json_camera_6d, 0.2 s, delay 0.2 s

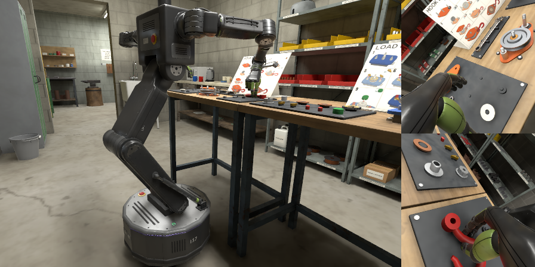R 306 -215 1235, -1 97 26, -41 23 -88, 11, tips 12 34 124, 21 58 125, 6 62 124, -10 40 59, -21 39 54. L -135 -430 1649, -2 97 25, -100 0 -10, 96, tips 15 16 121, 21 -109 122, 4 -110 124, -13 -110 120, -29 -107 100. Base. Camera 996, 1 -96 -26
{"right": {"position": [0.306, -0.215, 1.235], "rotation": [0.911, 0.116, -0.397, -0.413, 0.228, -0.882], "gripper": 0.011, "thumb": [0.012, 0.034, 0.124], "index": [0.021, 0.058, 0.125], "middle": [0.006, 0.062, 0.124], "ring": [-0.010, 0.040, 0.059], "little": [-0.021, 0.039, 0.054]}, "left": {"position": [-0.135, -0.430, 1.649], "rotation": [0.092, 0.252, -0.963, -0.995, 0.000, -0.095], "gripper": 0.096, "thumb": [0.015, 0.016, 0.121], "index": [0.021, -0.109, 0.122], "middle": [0.004, -0.110, 0.124], "ring": [-0.013, -0.110, 0.120], "little": [-0.029, -0.107, 0.100]}, "base": [0.000, 0.000, 0.000]}

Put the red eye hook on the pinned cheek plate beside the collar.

{"right": {"position": [0.305, -0.258, 1.225], "rotation": [0.865, 0.139, -0.482, -0.502, 0.212, -0.839], "gripper": 0.000, "thumb": [0.021, 0.071, 0.105], "index": [0.020, 0.037, 0.115], "middle": [0.005, 0.047, 0.118], "ring": [-0.010, 0.042, 0.056], "little": [-0.021, 0.040, 0.052]}, "left": {"position": [-0.135, -0.430, 1.649], "rotation": [0.093, 0.253, -0.963, -0.995, 0.000, -0.096], "gripper": 0.096, "thumb": [0.015, 0.016, 0.121], "index": [0.021, -0.109, 0.122], "middle": [0.004, -0.110, 0.124], "ring": [-0.013, -0.110, 0.120], "little": [-0.029, -0.107, 0.100]}, "base": [0.000, 0.000, 0.000]}
